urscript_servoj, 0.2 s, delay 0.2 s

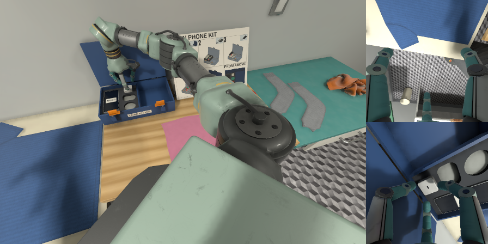R joints 84 39 -77 56 -141 113 77, 634 -395 96, 5 -8 -100, 15 99 -7, 52, tips 0 -35 146, 30 16 147, -30 17 147. L joints 126 48 -110 78 -114 128 -107, 519 366 323, 0 0 -100, 0 -100 0, 142, tips 0 82 147, 71 -41 147, -71 -41 147. Torso joints 381. Base. Head -56 52. Camera 70 -62 548, 34 -51 -79, -83 -56 0
servoj([1.4604, 0.6829, -1.3503, 0.9754, -2.4646, 1.9741, 1.3392]) # right
rq_move(161) # right
set_thumb([0.000, -0.035, 0.146]) # right
set_index([0.030, 0.016, 0.147]) # right
set_middle([-0.030, 0.017, 0.147]) # right
servoj([2.1943, 0.8355, -1.9150, 1.3606, -1.9958, 2.2304, -1.8734]) # left
rq_move(0) # left
set_thumb([0.000, 0.082, 0.147]) # left
set_index([0.071, -0.041, 0.147]) # left
set_middle([-0.071, -0.041, 0.147]) # left
set_torso([0.381])
set_base([0.000, 0.000, 0.0000])
set_head([-0.9762, 0.9129])

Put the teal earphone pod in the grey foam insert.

servoj([1.4667, 0.9705, -1.3419, 1.4355, -2.4436, 2.0912, 1.4662]) # right
rq_move(159) # right
set_index([0.030, 0.018, 0.147]) # right
set_middle([-0.030, 0.017, 0.146]) # right
set_base([0.000, 0.000, 0.0001])
set_head([-0.9749, 0.9129])
